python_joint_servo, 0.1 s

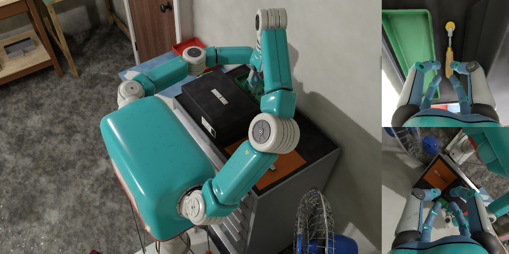R joints 145 43 -89 65 142 -115 -29, 341 -94 1502, 0 0 -100, 0 100 0, 28, tips 0 -21 123, 21 0 123, 0 21 123, -21 0 123. L joints 84 31 -74 43 -88 90 -108, 605 223 1052, -7 0 -100, -71 -70 5, 28, tips 0 21 123, 21 0 123, 0 -21 123, -21 0 123. Torso joints 558. Base. Camera -229 -694 2277, 30 56 -77, 86 -51 -4
right.servo_j([2.524, 0.748, -1.552, 1.128, 2.481, -2.013, -0.504])
right.gripper.move(0.028)
right.move_thumb(0.000, -0.021, 0.123)
right.move_index(0.021, 0.000, 0.123)
right.move_middle(0.000, 0.021, 0.123)
right.move_ring(-0.021, 0.000, 0.123)
left.servo_j([1.461, 0.541, -1.293, 0.742, -1.534, 1.577, -1.881])
left.gripper.move(0.028)
left.move_thumb(0.000, 0.021, 0.123)
left.move_index(0.021, 0.000, 0.123)
left.move_middle(0.000, -0.021, 0.123)
left.move_ring(-0.021, 0.000, 0.123)
torso.move(0.558)
base.move(0.000, 0.000, 0.000)

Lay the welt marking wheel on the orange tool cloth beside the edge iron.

left.servo_j([1.428, 0.479, -1.305, 0.699, -1.533, 1.562, -1.879])
left.move_middle(0.000, -0.020, 0.123)
left.move_ring(-0.021, 0.000, 0.124)
